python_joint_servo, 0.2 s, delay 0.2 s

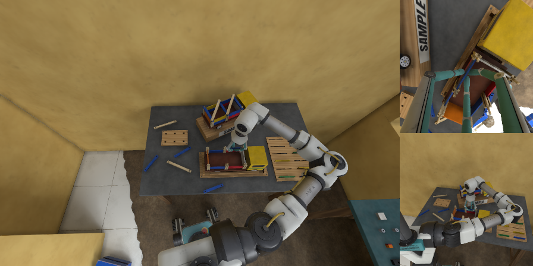R joints 80 73 -70 113 -93 97 53, 445 -315 922, 3 0 -100, -97 23 -3, 10, tips 0 -13 199, 8 6 199, -8 6 199. Torso joints 304. Base. Camera 104 -27 1812, 48 -12 -87, -26 -97 0
arm.servo_j([1.404, 1.267, -1.220, 1.977, -1.618, 1.691, 0.925])
arm.gripper.move(0.010)
arm.move_thumb(0.000, -0.013, 0.199)
arm.move_index(0.008, 0.006, 0.199)
arm.move_middle(-0.008, 0.006, 0.199)
torso.move(0.304)
base.move(0.000, 0.000, 0.000)

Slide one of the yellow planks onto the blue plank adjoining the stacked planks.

arm.servo_j([1.410, 1.266, -1.216, 1.979, -1.613, 1.699, 0.927])
arm.gripper.move(0.018)
arm.move_thumb(0.000, -0.016, 0.199)
arm.move_index(0.013, 0.008, 0.199)
arm.move_middle(-0.013, 0.007, 0.200)
